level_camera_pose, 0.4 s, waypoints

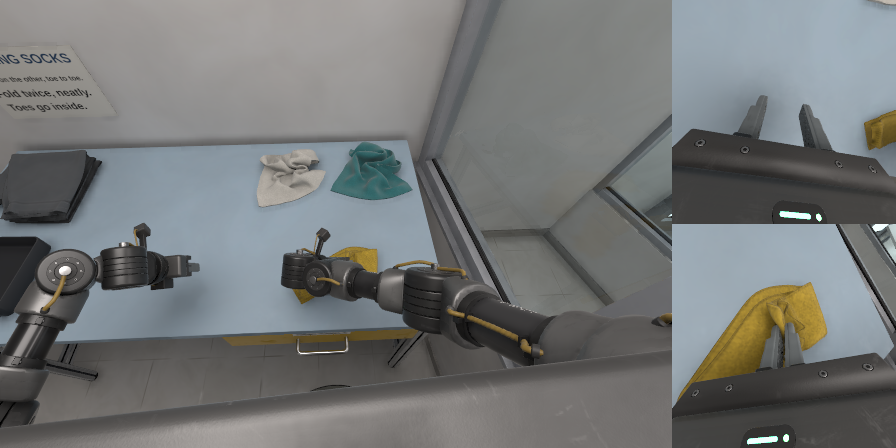R 32 787 393, 57 70 43, 82 -51 -26, 5. L -378 704 339, 4 90 43, 99 -9 8, 44. Base. Head -6 56. Camera 1624, 0 83 56, 100 0 0
R508697348557570543582449474005 L405676335504590543599491508044 B500500500 E500500

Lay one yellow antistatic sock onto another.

R508697348556571543583450475026 L406676335505590543599490509044 E499499
